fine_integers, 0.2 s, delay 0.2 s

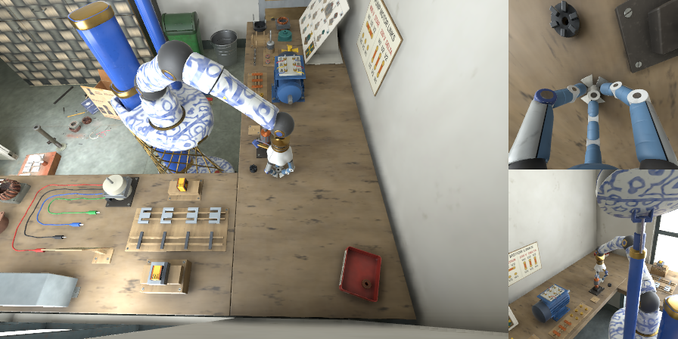R 583 119 20, 0 0 -100, 23 97 0, 25, tips 0 -21 146, 18 11 147, -17 10 146. Base. Camera 860 -264 812, -38 35 -86, 74 67 -5
58281,11919,2002,3689,31193,-29,2547,0,-2099,14618,1828,1059,14657,-1734,1015,14606,0,0,0

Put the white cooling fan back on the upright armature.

58261,11919,1893,3689,31215,-25,297,0,-1451,14621,1196,660,14673,-1284,788,14624,22,-2,-1
